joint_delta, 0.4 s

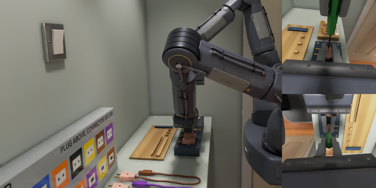R joints -34 20 -17 115 -17 54 -66, 378 -129 159, 0 0 -100, 100 8 0, 15. L joints 6 61 24 115 87 25 9, 377 -125 65, 0 -92 -40, -100 0 0, 14. Torso joints 515. Base. Camera 269 1054 417, 25 -95 -18, -97 -25 -5

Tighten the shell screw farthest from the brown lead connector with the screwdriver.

R401518376502557483992485 L502508498496503500492500 B500500500
